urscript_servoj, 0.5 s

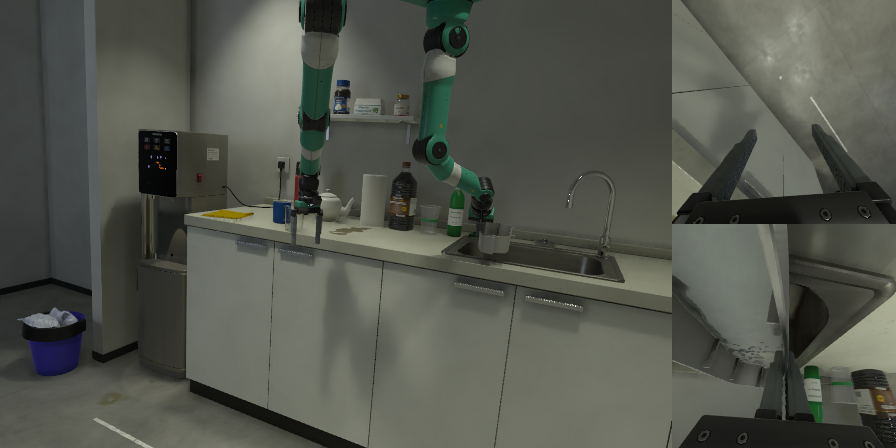R joints 97 -9 80 46 -45 -71, 81 -529 973, 43 -57 -70, 80 61 1, 3. L joints -26 34 21 0 -55 26, 335 37 922, 0 0 -100, 0 100 0, 80. Torso joints 563. Base. Camera -1002 732 1242, 84 -51 -17, -51 -86 6
servoj([1.6991, -0.1630, 1.3901, 0.7990, -0.7790, -1.2333]) # right
rq_move(245) # right
servoj([-0.4508, 0.5973, 0.3672, 0.0010, -0.9658, 0.4503]) # left
rq_move(0) # left
set_torso([0.563])
set_base([0.000, 0.000, 0.0000])

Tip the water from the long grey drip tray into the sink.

servoj([1.7025, -0.1571, 1.3871, 0.7867, -0.7631, -1.2141]) # right
rq_move(255) # right
servoj([-0.4519, 0.5992, 0.3628, 0.0001, -0.9631, 0.4518]) # left
set_base([0.000, 0.000, -0.0001])
